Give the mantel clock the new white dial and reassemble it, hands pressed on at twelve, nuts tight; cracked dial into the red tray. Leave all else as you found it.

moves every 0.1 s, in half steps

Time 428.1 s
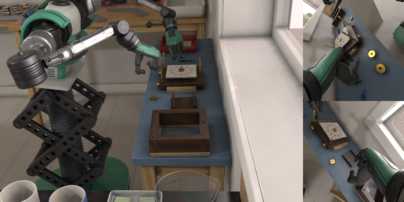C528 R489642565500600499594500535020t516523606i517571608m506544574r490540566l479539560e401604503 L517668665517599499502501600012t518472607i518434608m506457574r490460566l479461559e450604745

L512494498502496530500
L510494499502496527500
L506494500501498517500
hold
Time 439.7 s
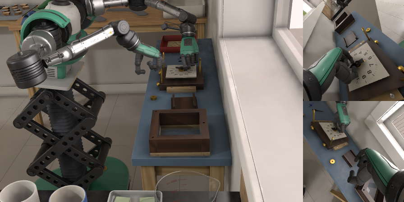C528 R489642565500600499594500535020t516523606i517571608m506544574r490540566l479539560e401604503 L526663619500600500506500600002t517466606i518441608m507457569r490459561l478460555e476604706

Li500501499
Lt500501500i500499500
Lt500502500i500498500
Lt500503500i500497500
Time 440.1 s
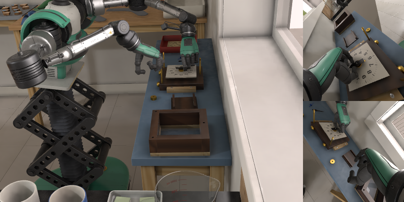C528 R489642565500600499594500535020t516523606i517571608m506544574r490540566l479539560e401604503 L526663619500600500506500600004t517468606i518440608m507457569r490459561l478460555e476604706

Lt500505500i499494500m500500501r500500501l500500501
Lt500509501i499490500m500500503r500500502l500500502
Lt500507500m500500504l501501503
Lm500500504r500500502
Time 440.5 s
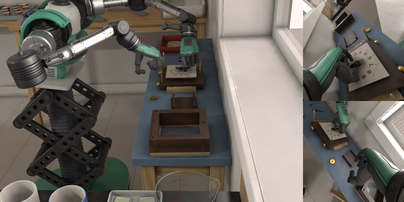C528 R489642565500600499594500535020t516523606i517571608m506544574r490540566l479539560e401604503 L526663619500600500506500600018t517476607i517430608m507457572r490459563l479461558e476604706

Lr500500502
Lr500500502l500500501
L500496500l500500501
L500490500r500501501
L497476500r500501501e498482504
